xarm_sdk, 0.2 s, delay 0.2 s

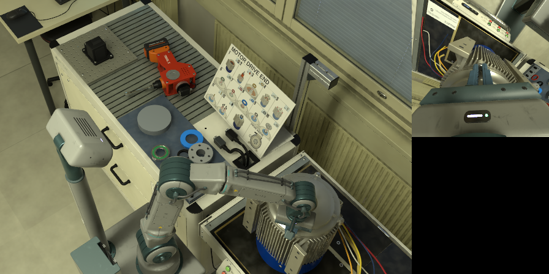R 387 -268 352, -1 -1 -100, -55 84 0, 9. Base. Camera -273 -620 1798, 38 45 -81, 78 -63 2
arm.set_servo_cartesian([386.8, -267.9, 352.0, -179.8, -0.6, -146.7])
arm.set_gripper_position(67)
base.move(0.0, 0.0, 0.0)

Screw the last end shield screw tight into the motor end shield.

arm.set_servo_cartesian([387.4, -268.6, 351.9, -179.3, -0.3, -188.0])
arm.set_gripper_position(0)
base.move(-0.1, 0.0, 0.0)
